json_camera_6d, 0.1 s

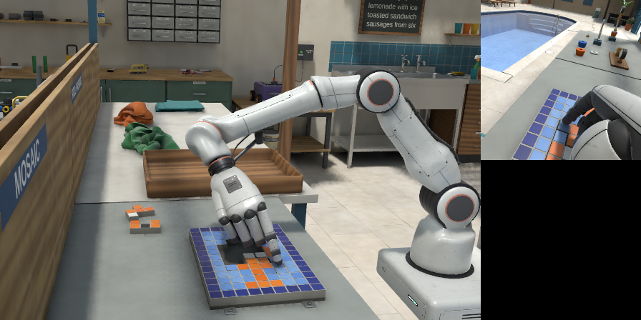R 64 193 1187, 38 87 32, 20 26 -94, 83, tips 21 -5 177, 21 137 178, 9 62 104, -14 57 92, -30 55 83. Base. Camera 549, 4 -96 -27
{"arm": {"position": [0.064, 0.193, 1.187], "rotation": [0.902, -0.425, 0.076, 0.203, 0.263, -0.943], "gripper": 0.083, "thumb": [0.021, -0.005, 0.177], "index": [0.021, 0.137, 0.178], "middle": [0.009, 0.062, 0.104], "ring": [-0.014, 0.057, 0.092], "little": [-0.030, 0.055, 0.083]}, "base": [0.000, 0.000, 0.000]}

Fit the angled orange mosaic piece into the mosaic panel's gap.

{"arm": {"position": [0.065, 0.191, 1.187], "rotation": [0.903, -0.424, 0.076, 0.202, 0.263, -0.943], "gripper": 0.083, "thumb": [0.021, -0.005, 0.177], "index": [0.021, 0.137, 0.178], "middle": [0.009, 0.062, 0.105], "ring": [-0.014, 0.057, 0.093], "little": [-0.030, 0.055, 0.084]}, "base": [0.000, 0.000, 0.000]}
